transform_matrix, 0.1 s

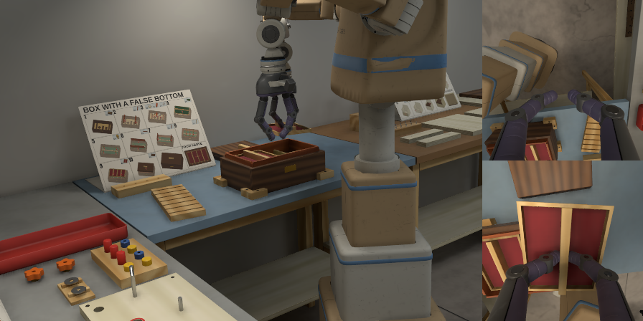R 246 -275 986, 0 -1 -100, -92 -39 0, 5, tips 0 -9 145, 0 12 146. L 293 236 1074, -1 0 -100, 89 46 0, 14, tips 0 15 146, 0 -15 146. Base. Camera 349 1550 1381, 3 -96 -27, -100 -1 -7
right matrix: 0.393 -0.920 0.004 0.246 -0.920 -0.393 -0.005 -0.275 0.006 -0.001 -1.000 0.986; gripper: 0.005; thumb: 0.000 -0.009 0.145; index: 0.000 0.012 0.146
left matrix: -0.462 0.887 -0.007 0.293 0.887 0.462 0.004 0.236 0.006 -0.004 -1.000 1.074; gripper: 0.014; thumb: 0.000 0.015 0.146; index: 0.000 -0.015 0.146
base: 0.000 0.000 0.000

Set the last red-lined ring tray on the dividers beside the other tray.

right matrix: 0.524 -0.851 0.003 0.244 -0.851 -0.524 -0.005 -0.232 0.006 0.000 -1.000 0.979; gripper: 0.000; thumb: 0.000 0.018 0.128; index: 0.000 -0.028 0.118
left matrix: -0.462 0.887 -0.006 0.293 0.887 0.462 0.001 0.236 0.004 -0.005 -1.000 1.074; index: 0.000 -0.015 0.147
